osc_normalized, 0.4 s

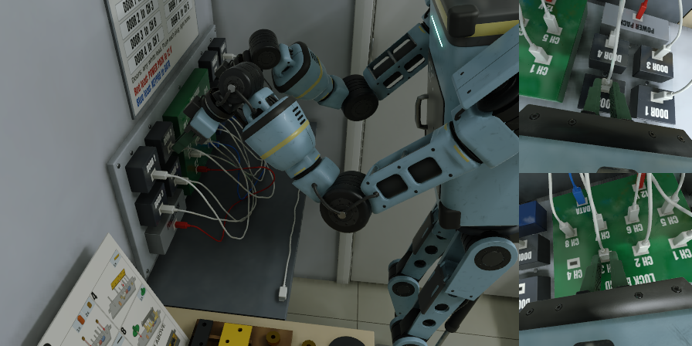R 607 -86 1061, 72 0 -70, -1 100 0, 15. L 609 143 1083, 70 0 -71, 1 100 0, 15. Base. Camera 265 961 1630, 17 -79 -59, -98 -17 -5

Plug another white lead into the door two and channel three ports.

[0.018, 0.002, 0.002, 0.000, 0.000, 0.000, 1.00, 0.016, 0.004, 0.000, 0.000, 0.000, 0.000, 1.00, 0.000, 0.000, 0.000]
